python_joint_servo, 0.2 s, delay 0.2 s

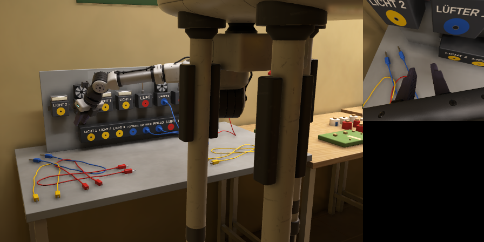R joints 22 97 -98 86 70 -52 48, 905 259 156, 56 28 -78, 44 -90 -1, 28. Torso joints 675. Base. Camera -566 554 508, 86 -45 -24, -46 -89 0
arm.servo_j([0.392, 1.696, -1.719, 1.503, 1.221, -0.913, 0.835])
arm.gripper.move(0.028)
torso.move(0.675)
base.move(0.000, 0.000, 0.000)

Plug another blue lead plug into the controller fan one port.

arm.servo_j([0.200, 1.570, -1.713, 1.216, 1.339, -0.800, 0.464])
